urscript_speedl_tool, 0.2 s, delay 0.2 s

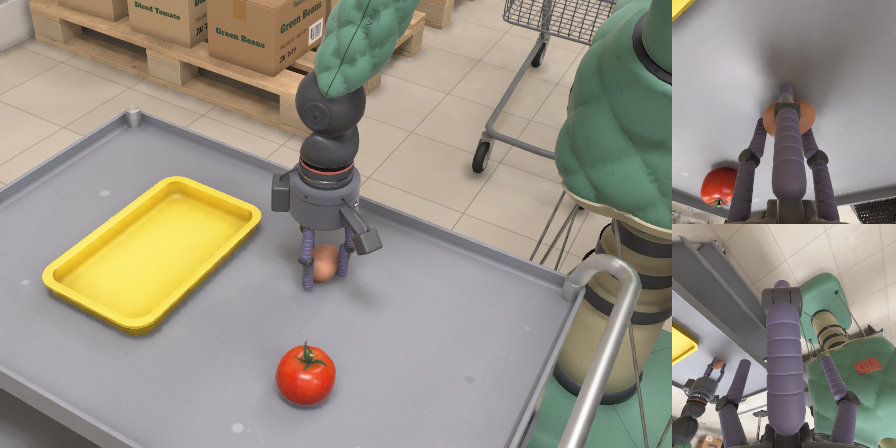R 120 414 1179, 0 100 0, 49 0 87, 102. L 22 671 737, 0 100 0, 50 0 87, 44. Camera 1340, 4 63 78, 100 -6 0

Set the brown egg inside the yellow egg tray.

speedl(in_tool([0.000, 0.000, 0.000, 0.00, 0.00, 0.00]), a=5) # right
rq_move(0) # right
speedl(in_tool([0.153, -0.066, -0.042, 0.00, 0.00, 0.00]), a=5) # left
rq_move(169) # left
